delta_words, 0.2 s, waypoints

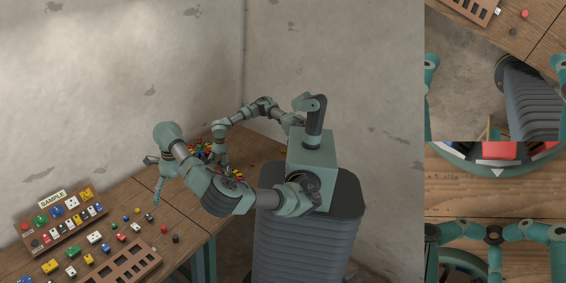R 18 1129 1489, 0 100 0, 95 0 31, 22, tips 0 -21 132, 16 9 132, -16 9 132. L -152 779 874, 0 100 0, -29 0 96, 142, tips 0 82 147, 71 -41 147, -71 -41 147. Base. Camera 1159, -1 55 84, 100 2 0

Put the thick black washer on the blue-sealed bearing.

R right 14 up 62 near 58 tipaway 0 close 14t500502499i498498499m502498499 L right 1 near 1 B500500500
